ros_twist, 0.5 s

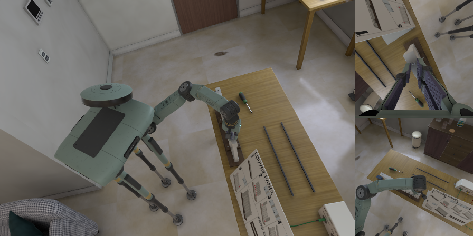R 315 -556 1070, 0 0 -100, -15 99 0, 15. Base. Camera -238 -848 2170, 40 47 -79, 47 -84 -26

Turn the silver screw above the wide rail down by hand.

twist: {linear: {x: -0.009, y: 0.011, z: -0.001}, angular: {x: 0.00, y: 0.00, z: 2.20}}
gripper: {position: 0.015}
cmd_vel: {linear: {x: 0.000, y: 0.000}, angular: {z: 0.000}}
